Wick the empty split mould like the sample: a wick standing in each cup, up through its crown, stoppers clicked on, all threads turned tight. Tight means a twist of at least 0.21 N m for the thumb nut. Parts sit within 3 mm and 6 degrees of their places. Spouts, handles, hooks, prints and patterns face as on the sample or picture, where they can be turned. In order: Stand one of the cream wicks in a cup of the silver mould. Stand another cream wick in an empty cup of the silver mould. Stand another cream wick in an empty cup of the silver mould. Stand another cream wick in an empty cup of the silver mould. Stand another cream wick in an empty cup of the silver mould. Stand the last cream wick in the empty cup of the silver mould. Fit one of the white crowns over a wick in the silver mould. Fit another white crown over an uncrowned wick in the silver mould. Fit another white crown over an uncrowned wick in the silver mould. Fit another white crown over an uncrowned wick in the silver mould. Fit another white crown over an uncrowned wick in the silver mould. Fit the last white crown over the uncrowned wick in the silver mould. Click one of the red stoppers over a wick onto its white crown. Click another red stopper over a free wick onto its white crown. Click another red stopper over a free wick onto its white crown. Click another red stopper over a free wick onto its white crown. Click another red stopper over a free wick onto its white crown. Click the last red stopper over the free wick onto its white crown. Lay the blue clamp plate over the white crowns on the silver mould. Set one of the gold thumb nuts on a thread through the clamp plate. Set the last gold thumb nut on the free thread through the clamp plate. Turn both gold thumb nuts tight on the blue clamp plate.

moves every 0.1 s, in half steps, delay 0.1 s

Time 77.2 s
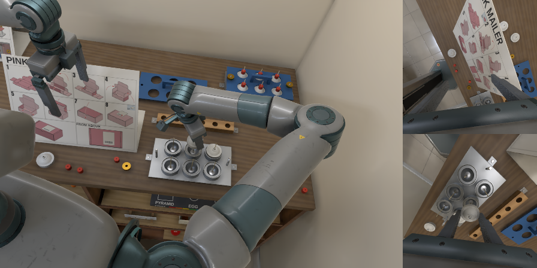C557 R521720381523597511456500590054e579632336 L428673383500600499532500595128e348627398

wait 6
R502498498
hold
hold
hold
R499500496
R499502496
R499504496
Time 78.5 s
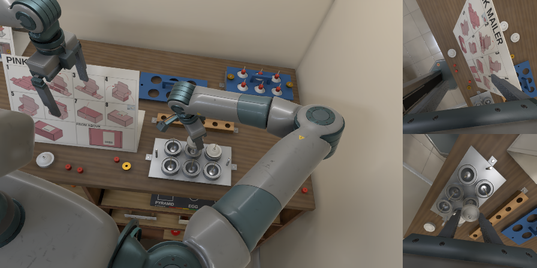C557 R521720381523597511456500590054e579632336 L428673383500600499532501595128e348627398

R499508496e498498502
R500510498e498500502
R500512498
R500514498
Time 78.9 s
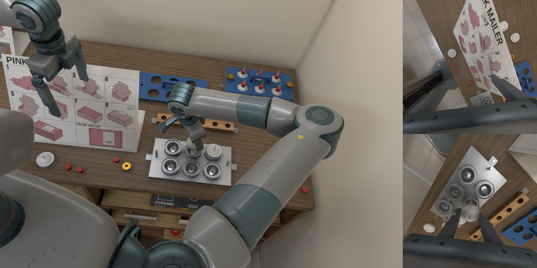C557 R521722381523597511456500590054e578632337 L428673383500600499532501595128e348627398

R500512498
hold
hold
hold
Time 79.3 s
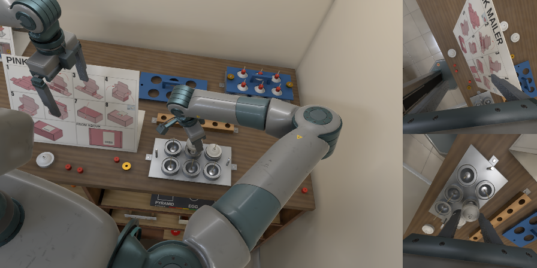C557 R521723381523597511456500590054e578633337 L428673383500600499532501595128e347627398

hold
R502512498
R502526498 Le496492499
R502540498 L500498498502500500500
R500544498502500500500
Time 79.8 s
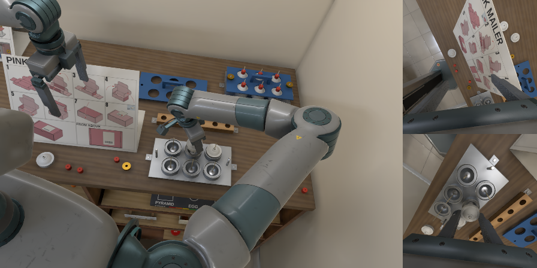C557 R521726381523597511456500590054e578636337 L428673383500600499532500595128e347625398

R500540498
R500530498
R500518498
R500508498500500500513
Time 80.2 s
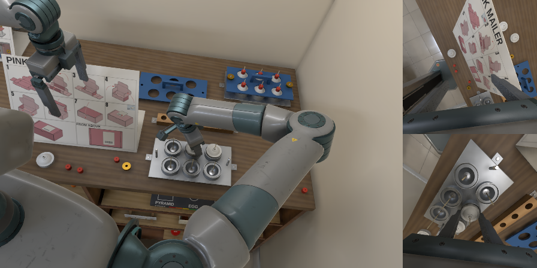C557 R521732381523597512456500590054e577639337 L428673383500600500532500595128e347625398

L497490496500498500500
R500498498 L493486495500494502460e495482497
R500486498 L484494491501484504460e491478494
R500470498 L473514489501474506460e484488491
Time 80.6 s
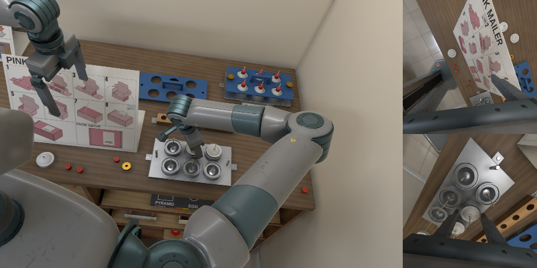C557 R521733381523597511456500590067e577640337 L427672383500600500531500595110e346623397

R502438498 L460540485502464510487e480512492
R502412498 L452562483502456512500e474530491
R506392501 L447576480500452512500e469538488
R517386503498500502500 L445582478500450512500e469542486
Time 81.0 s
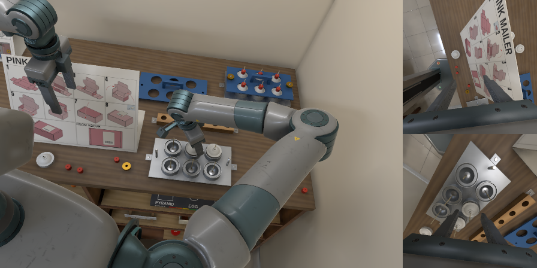C557 R521724381523597512456500590067e579632336 L421678381495600501512500599082e342625396

R543392512499500504500 L446584476500450512500
R573404520497500507500 L446584476500450512500
R600422529496502509500 L446586474498450513500
R615436534494502509500 L445586472496452513500
